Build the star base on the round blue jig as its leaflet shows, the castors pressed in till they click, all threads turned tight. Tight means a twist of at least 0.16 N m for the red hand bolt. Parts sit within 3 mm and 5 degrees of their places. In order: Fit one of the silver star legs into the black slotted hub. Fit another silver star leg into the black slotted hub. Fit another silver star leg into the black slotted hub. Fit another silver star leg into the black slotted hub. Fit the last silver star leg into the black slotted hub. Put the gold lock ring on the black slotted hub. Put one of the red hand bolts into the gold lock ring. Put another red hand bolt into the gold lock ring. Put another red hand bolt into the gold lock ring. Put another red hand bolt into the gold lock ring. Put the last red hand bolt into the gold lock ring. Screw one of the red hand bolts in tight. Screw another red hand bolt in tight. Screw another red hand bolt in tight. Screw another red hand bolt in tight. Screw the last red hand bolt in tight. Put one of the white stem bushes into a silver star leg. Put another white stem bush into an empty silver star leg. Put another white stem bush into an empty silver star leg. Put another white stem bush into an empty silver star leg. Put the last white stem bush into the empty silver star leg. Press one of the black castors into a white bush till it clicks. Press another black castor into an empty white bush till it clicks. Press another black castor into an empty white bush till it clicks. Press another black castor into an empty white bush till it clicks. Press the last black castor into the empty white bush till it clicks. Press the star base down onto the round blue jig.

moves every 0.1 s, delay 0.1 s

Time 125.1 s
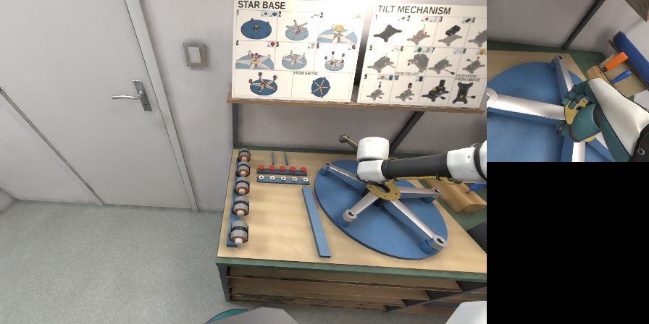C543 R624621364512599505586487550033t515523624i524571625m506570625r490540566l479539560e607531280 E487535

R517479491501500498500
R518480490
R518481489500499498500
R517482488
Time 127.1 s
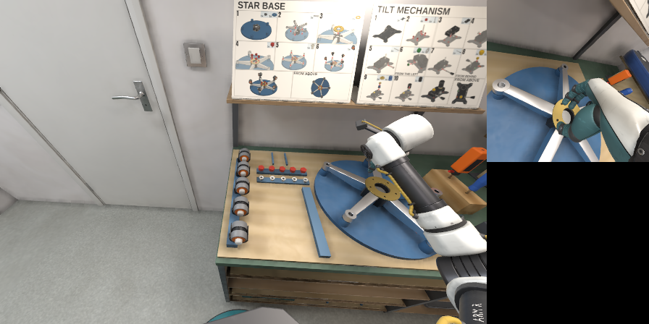C543 R619603358503600500571498570033t515523624i524571625m506570625r490540566l479539560e609591268 E487535

R483491504500495501500
R487493503500496501500
R492495502500498501500
R496496500
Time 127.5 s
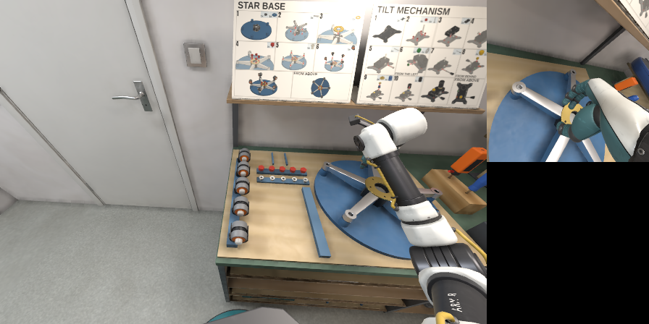C543 R611601361500600500566500575033t515523624i524571625m506570625r490540566l479539560e604595273 E487535

hold
hold
R498499499
R492503503500498500500
R484508508500497500500
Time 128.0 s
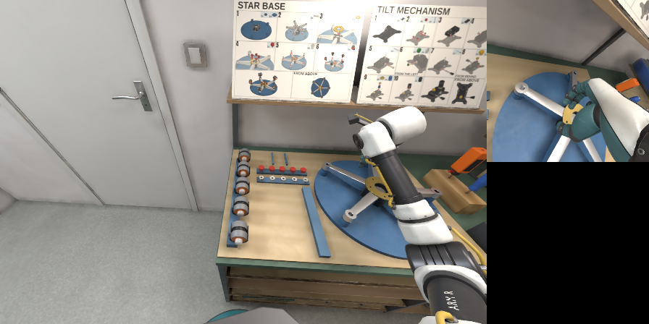C543 R611600361500600500566500575033t515523624i524571625m506570625r490540566l479539560e603595274 E487535

R474516515500495500500
R465522521500493500500
R460526523500492499500
R458527524500492499500
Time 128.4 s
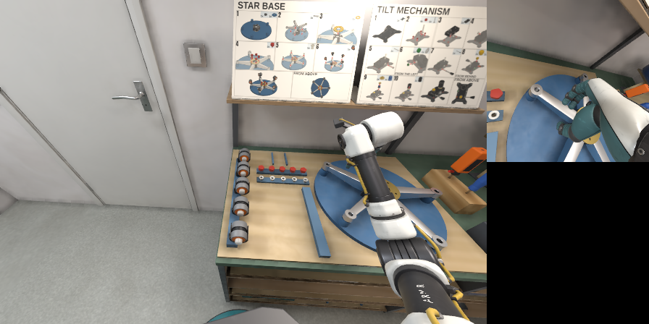C543 R601607367499600500560501580033t515523624i524571625m506570625r490540566l479539560e590604281 E487535

R458528524500492500500
R459527524501492500500
R459527524501492500500
R459526524501492500500
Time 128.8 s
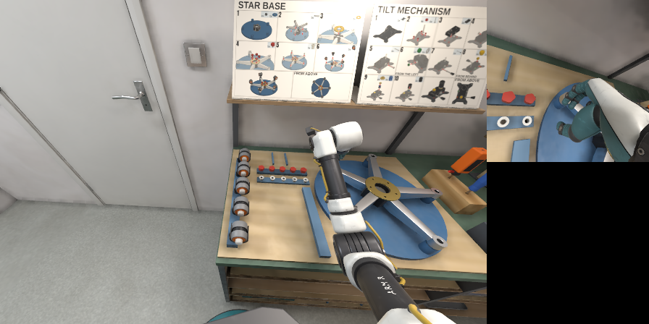C543 R585619377500600499551501586033t515523624i524571625m506570625r490540566l479539560e570611287 E487535

R459526523500492500500
R462525522500493500500
R469520518501494500500
R479513512501496500500
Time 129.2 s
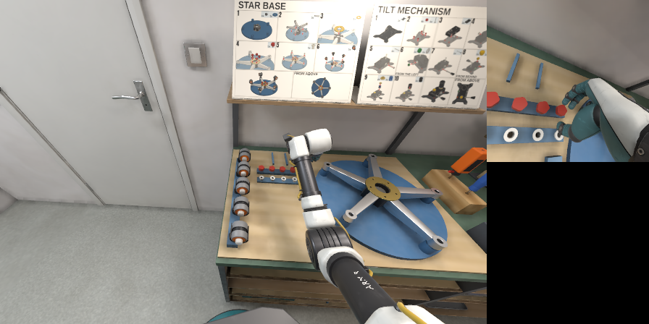C543 R569630387500600499541501591033t515523624i524571625m506571625r490540566l479539560e555613291 E487535

R489505505501498500500
hold
hold
hold
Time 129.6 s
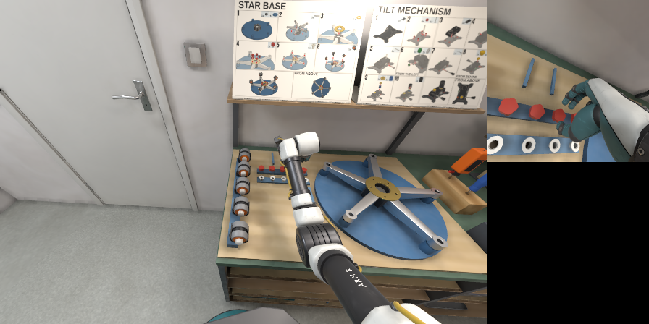C543 R563634391500600500538500593033t515523624i524571625m506570625r490540566l479539560e550612292 E487535

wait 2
R499505500500499500500
R499512500500498500500
R499516500
R499513499
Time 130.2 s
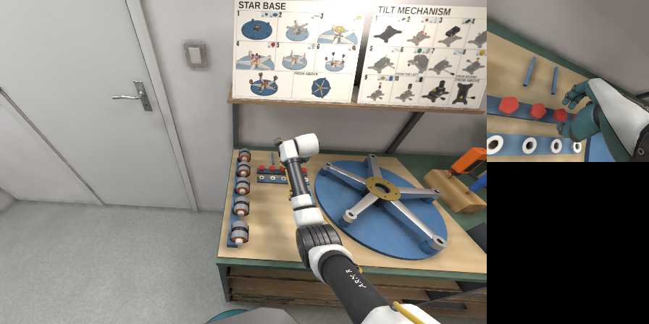C543 R563637391500600500536500593033t515523624i524571625m506570625r490540566l479539560e551613292 E487535

R499508499
hold
hold
Rt500505500i500495500m501495500
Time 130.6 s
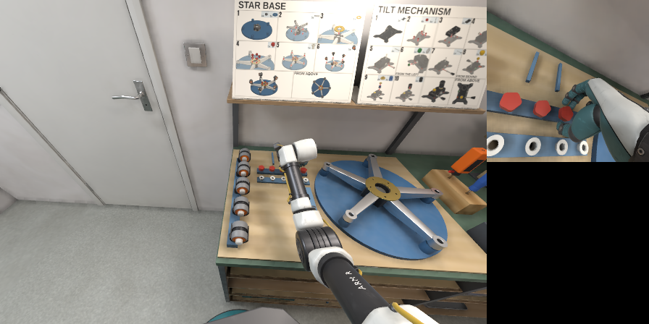C543 R563641391500600500536500593033t515523624i524571625m506570625r490540566l479539560e550614291 E487535

hold
Rt500505500i500495500m500495500
Rt500505499m500498499
Rt502521493i499491497m499491496r500500498l500500498
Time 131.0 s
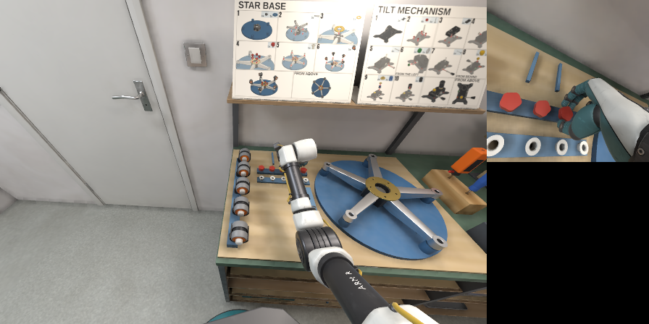C543 R563641391500600500536500593024t515527624i524566625m506566625r490540566l479539560e550614291 E487535

Rt504535485i498484494m499484493r500500497
R500496499t504534485i497483494m499483493r500500497l501500497
R500488499t502527489i498486495m500485494r500500497
R501478498500499499500t501520493i498489497m500488496r500500497l501501498
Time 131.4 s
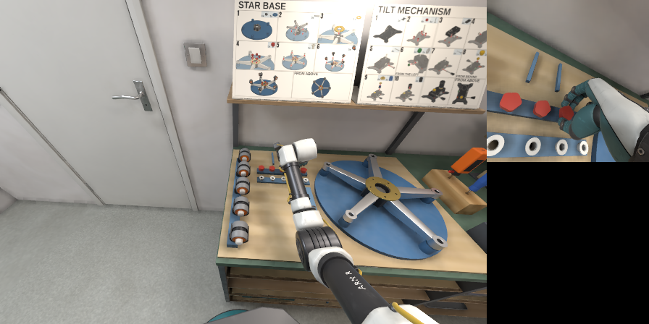C543 R563641391500600500536500593019t516531623i523564625m506565625r490540563l479539557e550614291 E487535

R508469496500497499500t501517494i499490497m500490496r500500497l501500498
R518467493500494500500t501515496i499492498m499491497r500500497l500500498
R534472488500489501500t501514496i499493498l500500498
R547481483500485500500t501511497i499494498m499493497r500501497l500500498
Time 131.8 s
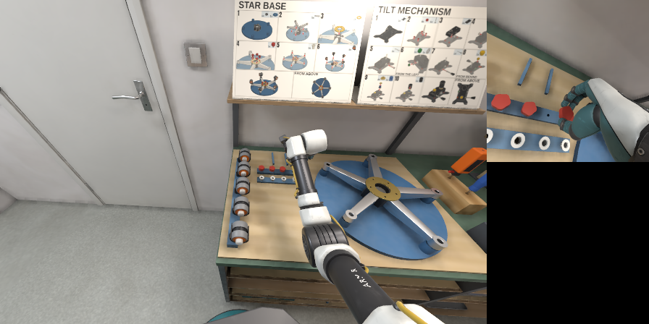C543 R568630389500600500530500595020t515530624i524564625m506565625r490540560l479540554e555612292 E487535

R554484480500482500500i499495499m500494498l500501498
R554481480500482500500t501510497i499496499m500495498l500501498
R552479481500482500500t501513497i499495499m500493498r499501499
R552480481500482500500t501515496i499493498m500492497l500501499
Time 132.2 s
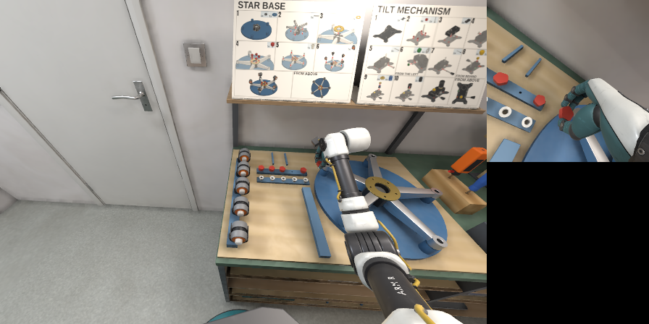C543 R589623382501600500506500600021t515529624i524564625m506565625r490541557l479541552e578608286 E487535

R553485481500482501500t501518494i499491497m500490496r500501499
R554490480500482501500r500502499
R555494480500482501500t501516495i499492498m500491497
R555495480500482500500
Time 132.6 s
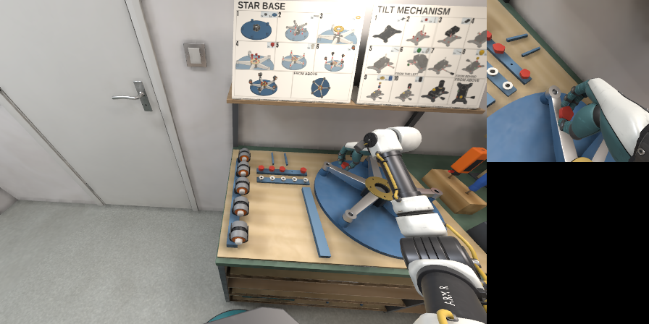C543 R612619375501600500480501598020t515530624i524564625m506565625r490543556l478542551e601595277 E487535

R554496481500483500500
R550497482500483500500t501515496i498493498
R538502485501487500500t501514496i498494498m499492497
R521508490501491500500t501513496
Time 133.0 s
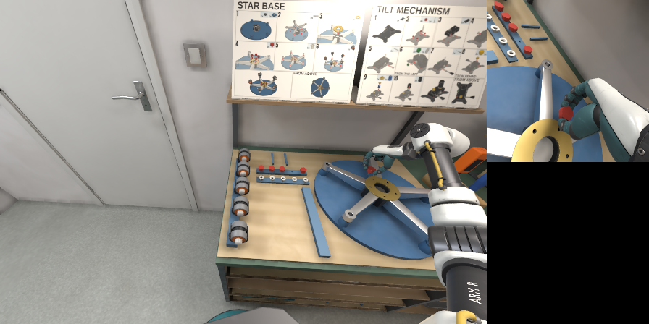C543 R634618368500600500458500591020t515530624i524564625m507565625r490543556l478542551e607583277 E487535

R509507494t501510498i499496499m500494498
Rt501508498m500495498
Rt501509498
hold
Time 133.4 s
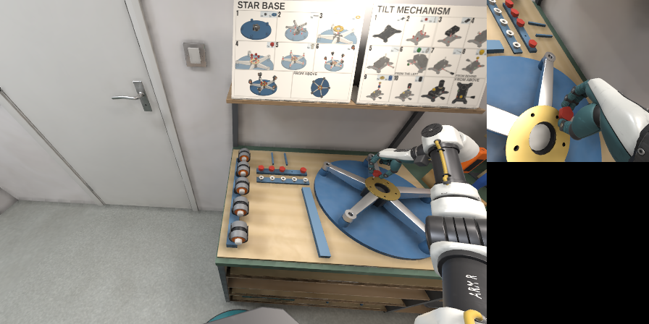C543 R638621366500600500453500588021t515529624i523564625m506565625r490543556l478542551e606580280 E487535

R498498497
hold
hold
R498499497500500500500
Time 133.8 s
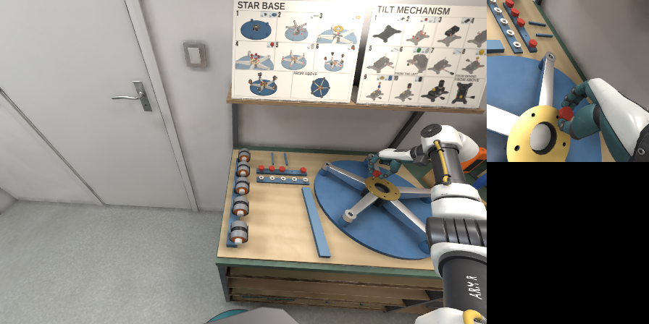C543 R637621366500600500453500588021t515529624i523564625m506565625r490543556l478542551e606581280 E487535

R498500495
R498502495
R499502497500500500500
R498503498
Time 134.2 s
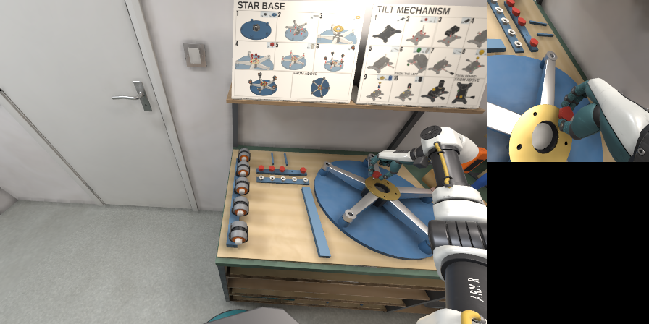C543 R637622365500600500453500588021t515529624i523564625m506565625r490543556l478542551e607581279 E487535

R498501498
R498500497
R497498497500500500500
hold
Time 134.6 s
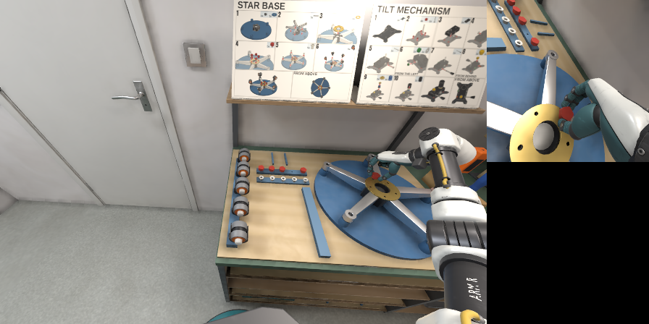C543 R637623365500600500453500588021t515529624i523564625m506565625r490543556l478542551e607582279 E487535

R497497497
hold
R498498498
R499500498
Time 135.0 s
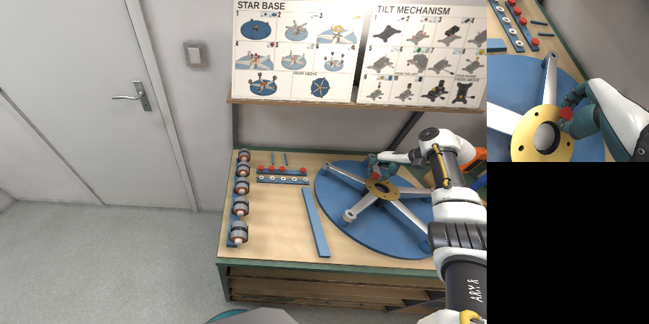C543 R637623365500600500453500588021t515529624i523564625m506565625r490543556l478542551e607582278 E487535

R499501498
R499501498
R498501497
R498500497
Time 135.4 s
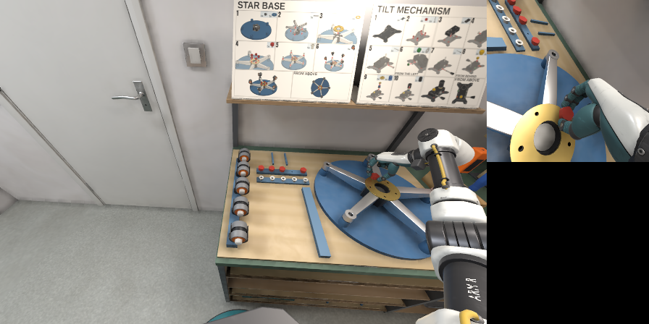C543 R637624365500600500453500588021t515529624i523564625m506565625r490543556l478542551e606582279 E487535

Rt500510497i500496499
Rt500511497i500495499m500493498
Rt500513496i499494498m500492497
Rt501515496i499493498m500491497
R499500497500507500500
R499500498500518500500t501516495
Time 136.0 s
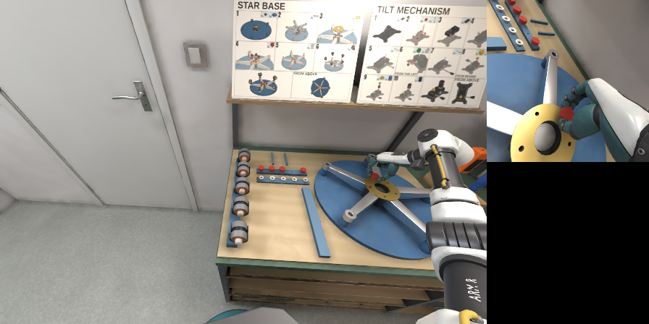C543 R637624365500600500453500588020t515530624i523564625m506565625r490543556l478542551e607582279 E487535

R499499497499526500500
R499499497500530500500t501514496i499494498
R499500498500533500500
R499499498500536500500
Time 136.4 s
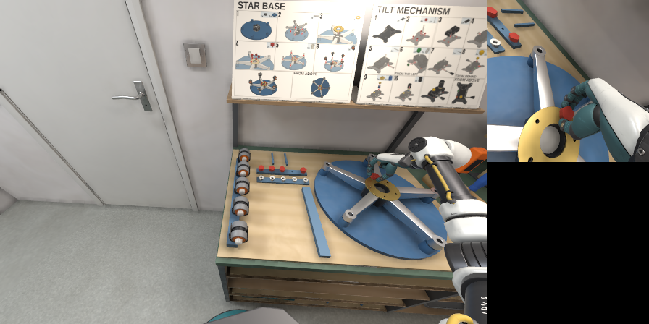C543 R637624365500600499482501598020t514530624i524564625m507566625r490543556l478542551e613583268 E487535

R499499498500537500500
R499500498500542500500
R500499498500547500500
R500499498499552499500t503514496
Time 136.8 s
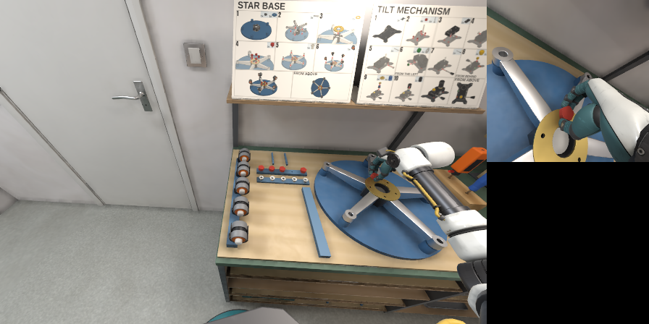C543 R637624366499600500534500594020t514530624i524564625m507566625r490543556l478542551e614586263 E487535

R501499498499555499500
R501499498499557499500
R501499497499557499500
R500499497499552499500
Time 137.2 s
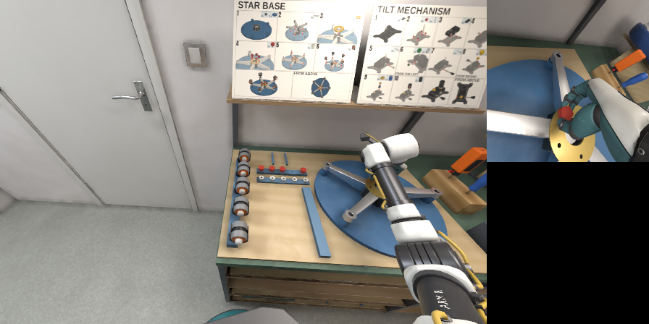C543 R638624366499600500589501547020t517529624i524564625m507565625r490543556l478542551e597599278 E487535

R499499497499543499500t499515495m499493497
R500498496499537499500
R499498496499529499500t499509497i499496499m500496498
R499498496499517499500t500502500i500499500m500499500
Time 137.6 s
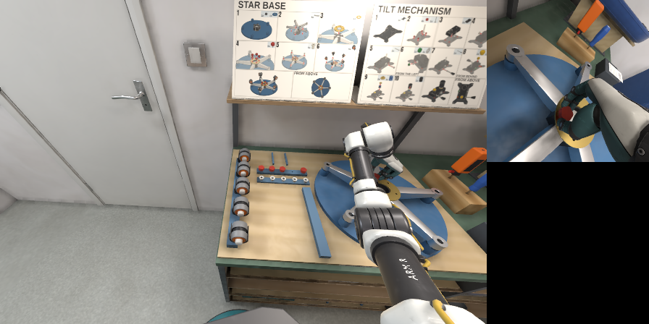C543 R638624365499600500599501485020t517529624i524564625m506564625r490543556l478542551e581593296 E487535

Rt500498500i500502500m500502500
Rt500497500i500504500m500504500
Rt500497500
Ri500502500
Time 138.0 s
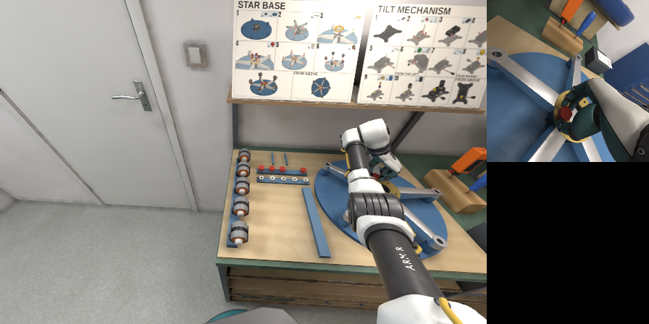C543 R638624365500600499595500470025t518526624i524566625m506566625r490543556l478542551e578588300 E487535

R499495499t500498500i500501500m500502500
R498485499t500499500i500501500
R492478500501497500500t499499500i500502500r500498503l501498502
R476478504501491500500t498499500r500497504l501497503
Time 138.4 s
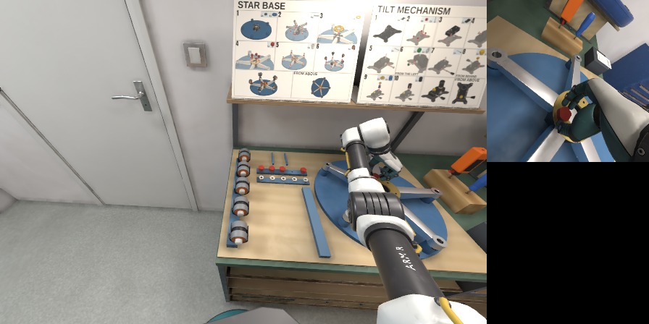C543 R637622365500600499595500470030t517524624i524568625m506570625r490543556l478542551e577587301 E487535

R460487507500486500500r500498506l500498505
R450497510500482500500i500501500
R447504511500480500500r500500502l500500502
R446507511500480501500r500500502l501500502
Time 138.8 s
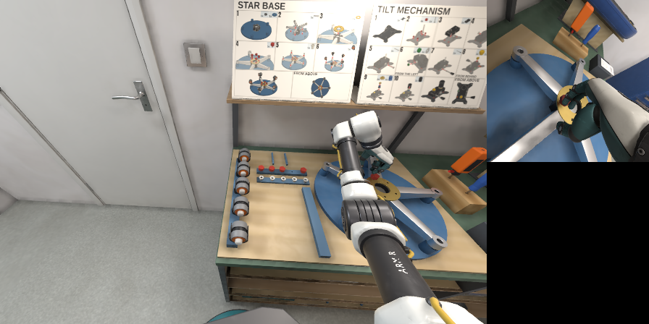C543 R624617369500600500599500487032t516523624i524570625m506570625r490540562l478539556e574595299 E487535

R446507511500481501500r500500502
R446507512500480500500r500500502
R447508512500480500500m500501500r500500502l500500502
R447508512500480500500r500500502
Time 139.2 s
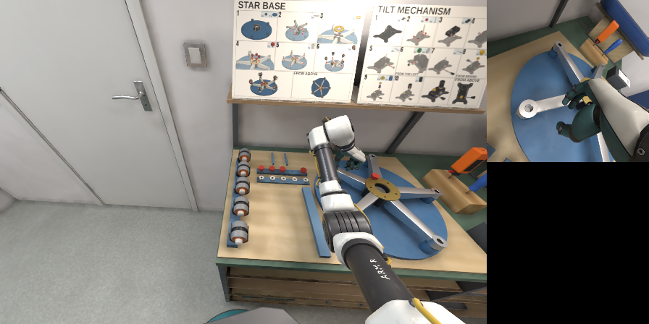C543 R602621374500600500599500516032t516523624i524570625m506570625r490540564l479539558e565604296 E487535

R447507511500481500500
R446507511500480501500
R446507511500480501500
R446508512501480500500
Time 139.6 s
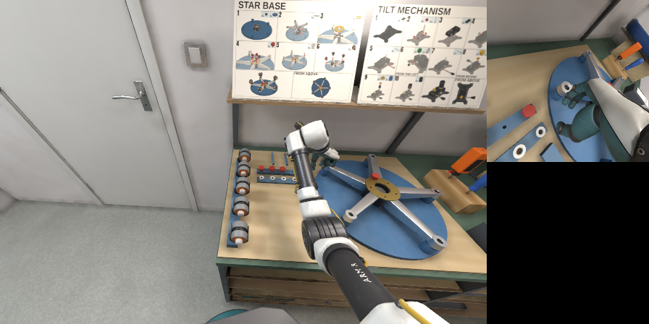C543 R581625379500600499590500543033t516523624i524570625m506571625r490540566l479539559e552609295 E487535

R447507512501481500500
R447507512500480500500
R446507511500480501500
R446508511500480501500
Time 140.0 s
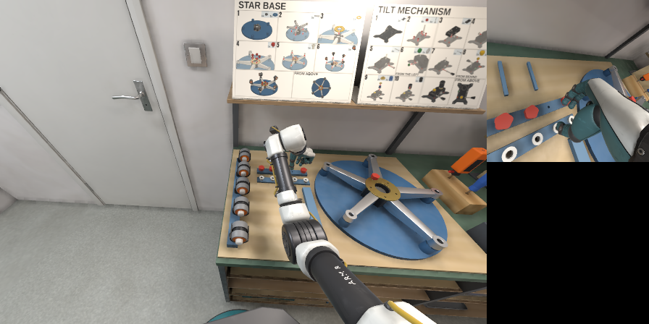C543 R559628385500600499575500566033t516523624i524570625m506571625r490540566l479539559e540611294 E487535

R447508511501481500500
R448507512501481500500
R451506510500482500500
R461504508500485501500
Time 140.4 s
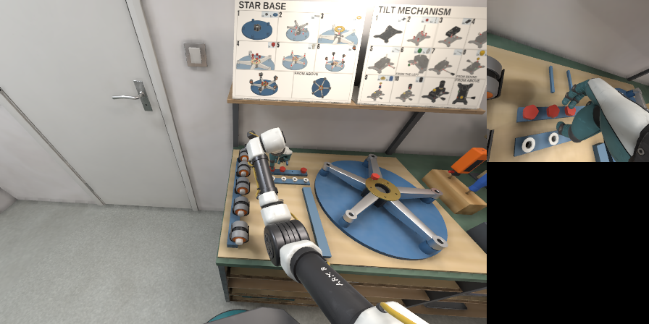C543 R537632390500600499554500584033t516523624i524570625m506571625r490540566l479539559e528609293 E487535

R475502505501491501500
R489500502501496500500
hold
R499498499
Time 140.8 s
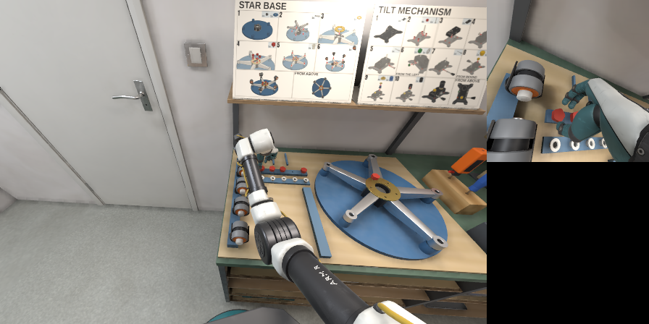C543 R526634393500600500541500591033t516523624i524570625m506571625r490540566l479539559e524607293 E487535

hold
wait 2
R500505499500497501500
R500512500500495501500
R500517499500496500500
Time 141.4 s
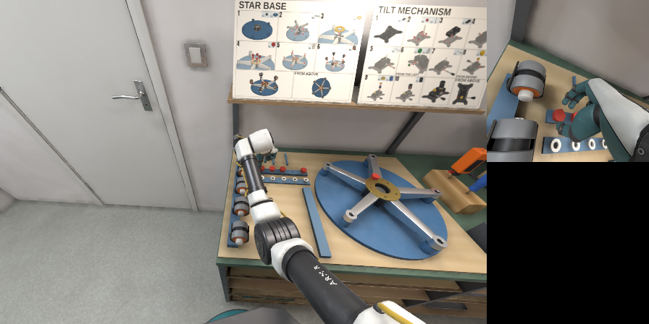C543 R526635393500600500539500592033t516523624i524570625m506571625r490540566l479539559e524608293 E487535

R499514500
R499508499
R499502499
hold
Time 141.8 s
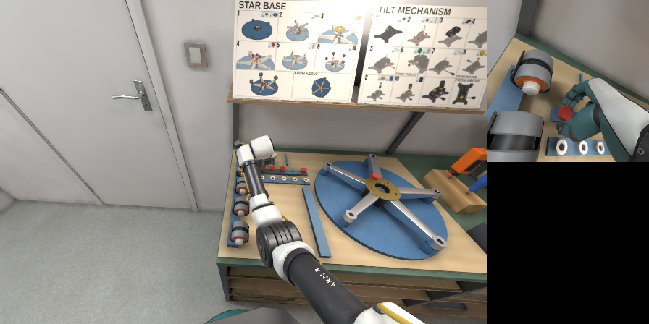C543 R526641393500600499536501593033t516523624i524570625m506571625r490540566l479539559e525609292 E487535

Rt499505500i500497500m500496500
hold
Ri500496500m500496500
Rt500503500i500497500m500496500
